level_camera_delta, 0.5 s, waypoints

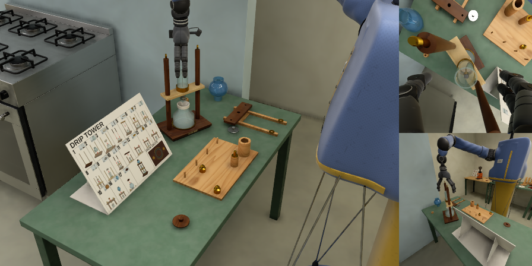R -75 809 1686, 1 100 -1, 0 -1 -100, 139, tips 0 -82 177, 15 80 179, -15 80 178. Base. Camera 1136, 0 57 82, 100 0 0

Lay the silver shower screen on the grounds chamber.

R546451430500481499466t500514500i500478499m500477499
